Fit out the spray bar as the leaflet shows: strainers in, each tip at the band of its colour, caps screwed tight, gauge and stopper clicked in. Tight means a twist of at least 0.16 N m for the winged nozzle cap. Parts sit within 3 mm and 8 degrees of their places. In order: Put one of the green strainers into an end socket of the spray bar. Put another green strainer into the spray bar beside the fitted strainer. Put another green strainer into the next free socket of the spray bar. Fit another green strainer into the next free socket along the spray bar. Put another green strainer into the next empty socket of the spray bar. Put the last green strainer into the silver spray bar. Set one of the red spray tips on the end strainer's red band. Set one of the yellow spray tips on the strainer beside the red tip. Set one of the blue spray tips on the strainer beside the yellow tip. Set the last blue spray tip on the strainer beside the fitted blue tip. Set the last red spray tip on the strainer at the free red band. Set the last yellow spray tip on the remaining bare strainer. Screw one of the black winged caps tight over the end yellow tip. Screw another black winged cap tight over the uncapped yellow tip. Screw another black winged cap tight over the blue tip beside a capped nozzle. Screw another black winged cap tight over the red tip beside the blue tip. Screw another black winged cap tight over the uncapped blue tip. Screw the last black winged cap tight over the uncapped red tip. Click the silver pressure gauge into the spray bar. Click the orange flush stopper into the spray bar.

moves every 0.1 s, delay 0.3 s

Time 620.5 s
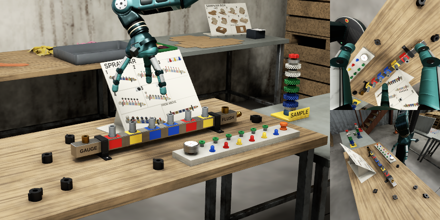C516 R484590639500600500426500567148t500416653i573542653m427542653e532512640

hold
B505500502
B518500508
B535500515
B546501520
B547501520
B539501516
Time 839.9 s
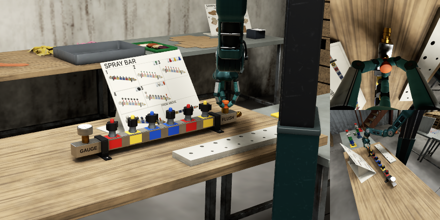C516 R559633741502600492520492402013t500487651i513508652m486508652e553573663

hold
R500498499t500515492i480488487m520488488
R500499499t500499500i499500500m501500500
Ri501500500m499500500
Rt500499500i501501500m499501500
R500499500t500499499i501501499m499501499
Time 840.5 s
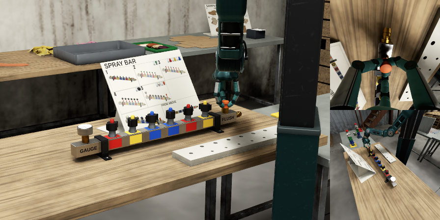C516 R559633741502600492520492402014t500486651i513508652m485508652e552573663

R500497500t500501499i499499499m501499499
R500494499t500495499i504503499m496502499
R500489499t500487501i511506500m490506500
R500479500t500479500i517510499m484509499
R500473498t500478500i519511499m481511499
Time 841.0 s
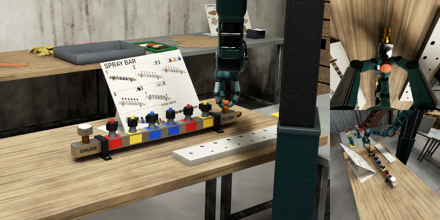C516 R559632741502600492520492402020t500483651i516509652m483510652e553573663

R500468493501500500500t500482500i516509500m483510500
R499465487502500501500t500485501i514508501m486508501
R498464480503500501500t500491501m492504501
R498465475503500501500
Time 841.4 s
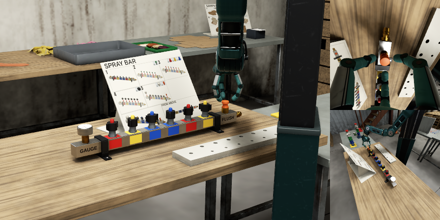C516 R559625741502600493520493402055t500464652i530518652m469518652e553573663

R498471474502500501500
R498477478502500501500
R499485485
R499491491
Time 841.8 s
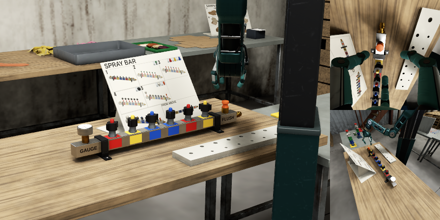C516 R558609733501600498520498402084t500450653i544525653m456525653e552576657

hold
R500499499500500500500
hold
hold
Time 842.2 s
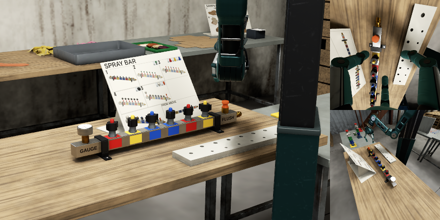C516 R558602726500600500520500402085t500449653i544525653m456525653e552578653

hold
hold
hold
hold
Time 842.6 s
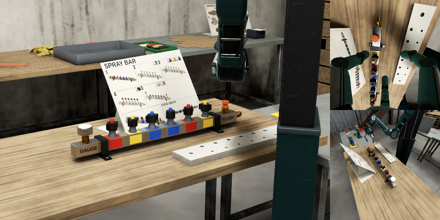C516 R558602726500600500520500402085t500449653i544525653m456525653e552578653

hold
R500500500
hold
hold
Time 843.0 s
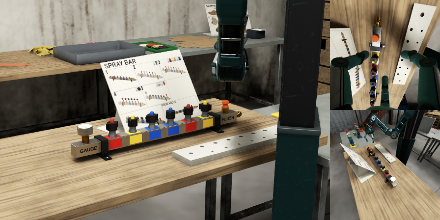C516 R558602726500600500520500402085t500449653i544525653m456525653e552578653

hold
hold
hold
hold
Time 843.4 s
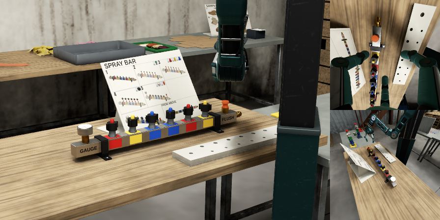C516 R558602726500600500520500402085t500449653i544525653m456525653e552578653

done
